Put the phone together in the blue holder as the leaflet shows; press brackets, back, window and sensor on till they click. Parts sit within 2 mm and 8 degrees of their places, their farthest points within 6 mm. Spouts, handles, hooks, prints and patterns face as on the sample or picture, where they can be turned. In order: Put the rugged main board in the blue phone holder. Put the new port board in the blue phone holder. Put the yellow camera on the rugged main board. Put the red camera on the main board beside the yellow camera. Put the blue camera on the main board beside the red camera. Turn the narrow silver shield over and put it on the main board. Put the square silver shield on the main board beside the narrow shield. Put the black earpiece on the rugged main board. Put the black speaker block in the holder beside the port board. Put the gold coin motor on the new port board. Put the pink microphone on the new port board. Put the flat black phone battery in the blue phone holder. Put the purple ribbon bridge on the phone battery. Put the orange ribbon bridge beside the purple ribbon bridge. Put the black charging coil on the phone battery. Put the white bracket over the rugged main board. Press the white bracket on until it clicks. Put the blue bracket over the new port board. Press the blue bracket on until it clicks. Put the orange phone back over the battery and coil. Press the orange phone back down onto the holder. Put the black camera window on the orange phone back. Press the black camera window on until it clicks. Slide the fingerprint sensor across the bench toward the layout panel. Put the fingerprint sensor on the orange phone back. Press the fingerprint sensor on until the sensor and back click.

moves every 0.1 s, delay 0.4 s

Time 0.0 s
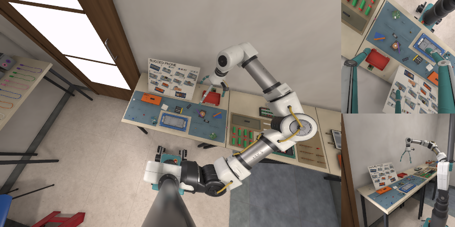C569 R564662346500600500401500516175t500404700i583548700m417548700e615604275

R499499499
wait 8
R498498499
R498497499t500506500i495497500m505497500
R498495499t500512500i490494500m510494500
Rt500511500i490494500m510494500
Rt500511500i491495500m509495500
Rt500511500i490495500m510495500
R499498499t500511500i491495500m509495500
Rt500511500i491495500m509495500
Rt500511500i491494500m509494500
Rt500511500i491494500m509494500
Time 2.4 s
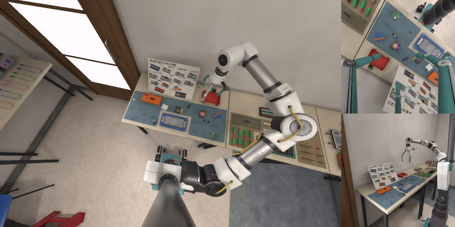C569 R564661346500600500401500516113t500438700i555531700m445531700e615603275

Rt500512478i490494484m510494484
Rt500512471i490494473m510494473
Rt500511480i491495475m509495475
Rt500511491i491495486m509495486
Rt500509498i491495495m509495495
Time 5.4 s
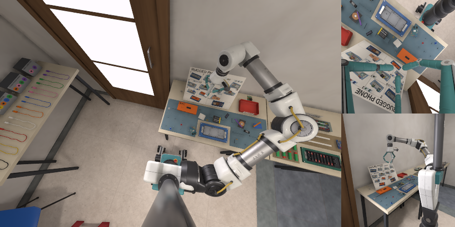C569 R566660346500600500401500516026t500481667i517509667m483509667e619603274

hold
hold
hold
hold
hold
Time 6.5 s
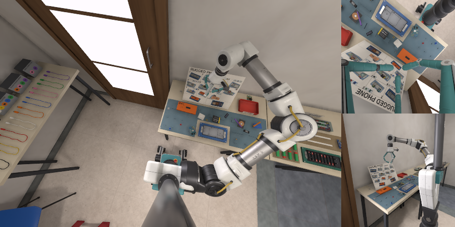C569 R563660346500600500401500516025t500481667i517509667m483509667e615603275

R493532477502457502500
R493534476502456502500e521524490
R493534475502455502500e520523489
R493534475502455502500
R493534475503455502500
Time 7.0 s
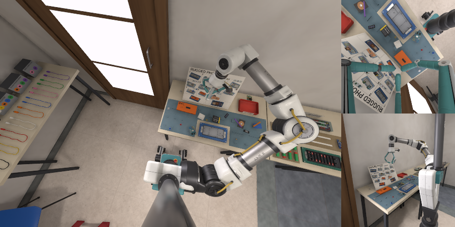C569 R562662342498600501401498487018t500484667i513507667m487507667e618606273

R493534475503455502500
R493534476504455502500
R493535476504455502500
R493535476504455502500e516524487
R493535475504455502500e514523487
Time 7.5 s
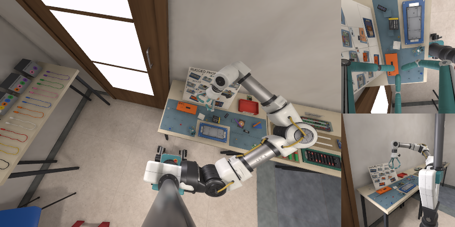C569 R559677332495600502427497431020t500483668i514508668m486508668e626615269

R492534475505455502500e514523486
R492534475505455502500e514524486
R493534476506455501500e513523486
R493534476506456501500e511522487
R493534475507456501500e511522485
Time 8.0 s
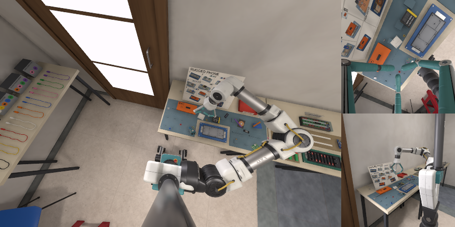C569 R557691323491600503481501402020t500483668i514508668m486508668e632625265

R493534475507456501500e510522485
R493534475507455501500e510522485
R493534475507455501500e509520485
R493534476507456501500
R493532477507458501500
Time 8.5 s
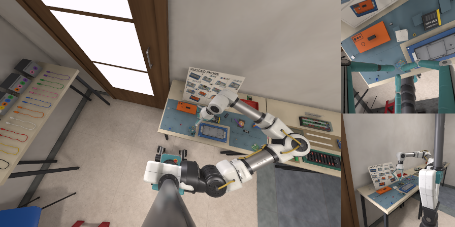C569 R554705314487599504542509410020t500483668i514508668m486508668e636633261

R494529481507465501500
R495525486505473501500
R495521491503483501500
R495517495502491500500
R496512497
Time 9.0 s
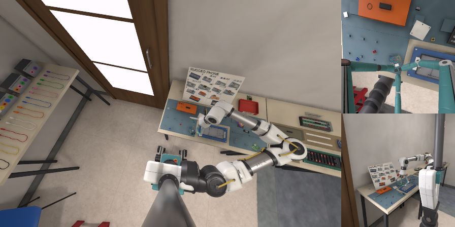C569 R551719304483598504586517452020t500483668i514508668m486508668e639641256

hold
hold
hold
hold
hold
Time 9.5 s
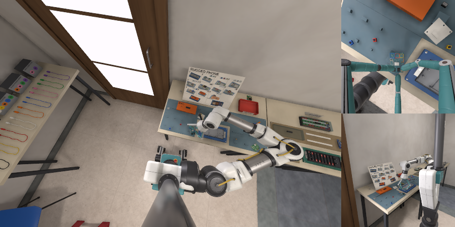C569 R549728301481598505595519475020t500483668i514508668m486508668e640645255

hold
R497503500
R496508501
R494513501500501500500
R493516501
R493517501500501500500e496503508
R494516500
R495513501
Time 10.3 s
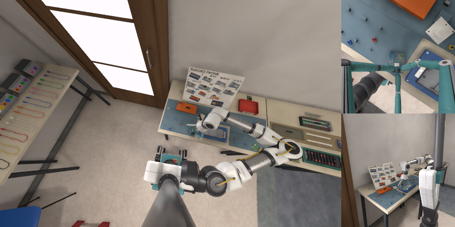C569 R549730301481598505595519475020t500483668i514508668m486508668e639646256

R496511500
hold
hold
hold
hold
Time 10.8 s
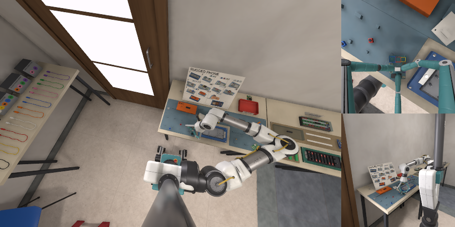C569 R547737302481598505595519474020t500483668i514508668m486508668e638647260

Rt500503500i497499500m503499500
Rt500505500i495498500m505498500
Rt500505500m504498500
Rt500505500i496497500m504497500
Rt500501499i499499499m501499499
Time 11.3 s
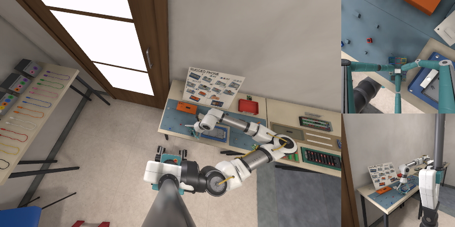C569 R547738302481598505595519474020t500484668i514508668m486508668e638648261

Rt500501499i497498498m503498498
hold
hold
hold
hold
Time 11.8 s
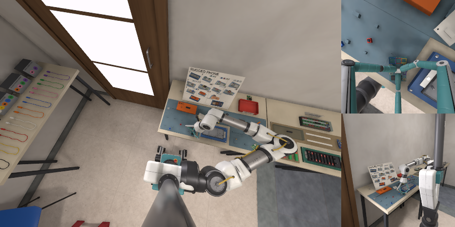C569 R547738302481598505595519474011t500489667i511506668m489506668e638648261

R498500500
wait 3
R499498499
hold
R499496499
R499493499
R500490499
R502486499500502499500
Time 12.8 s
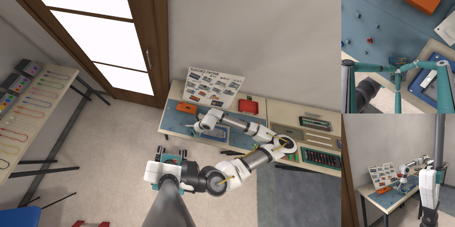C569 R546738302481598505595519474011t500489667i510506668m489506668e638648261

R506481499499504498500
R517477499497512496500
R531475499495520493500
R548481499494528491500
R559489499494532489500
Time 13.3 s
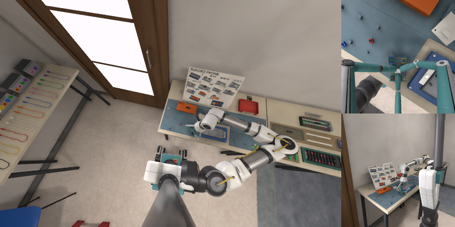C569 R547735302482598505595519473011t500489667i511506668m489506668e638647260

R558497499495530489500e510500467
R548502498496525491500e507501473
R531508499497516494500
R516511499
R505510499
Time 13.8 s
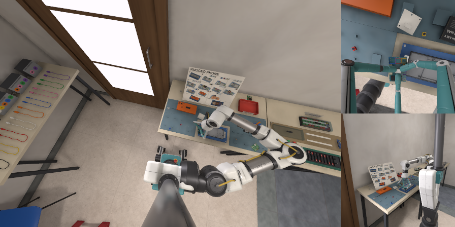C569 R564728302493600502583507444011t500489667i511506668m489506668e641645251

R501505500500501498500
hold
hold
hold
hold
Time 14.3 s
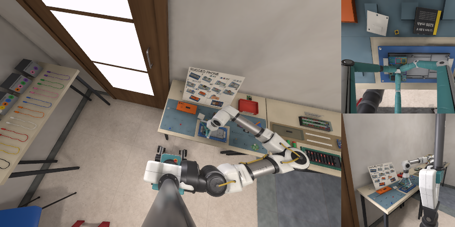C569 R575732301499600499571500430011t500489667i511506668m489506668e642646246

hold
R499501499501500502500
R499503500501500503500
R499506499501500503500
R499508499501500502500
R499508499
R499506500
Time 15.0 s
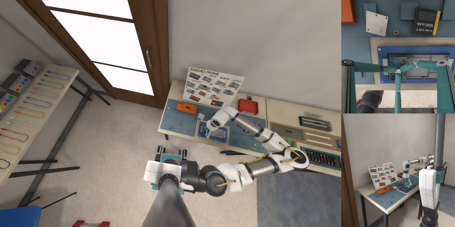C569 R575732301500600500571500430011t500489667i511506668m489506668e642646246

hold
hold
hold
Ri498499499m502499499
R499499499t500501500i499500500m501500500
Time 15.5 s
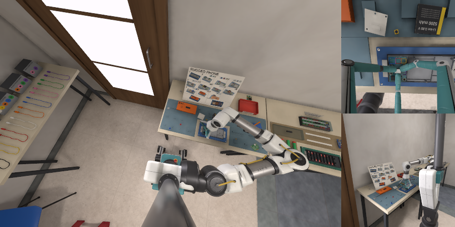C569 R575736302497600501571503430011t500489667i511506668m489506668e643647244

Rt500499500i501500500m499500500
Rt500498500i501501500m499501500
R499496499t500497500i502501500m498501500
R499493499
R499490499
R499490499
R498492500
R498495500
hold
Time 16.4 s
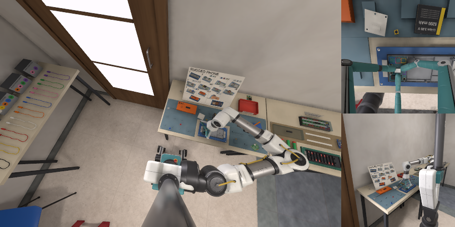C569 R575735302497600501571503430015t500486667i512507668m487507668e643647244

hold
hold
R500491499t500499501
R503484498
R517482493501504499500t500499500
R534486486501508498500
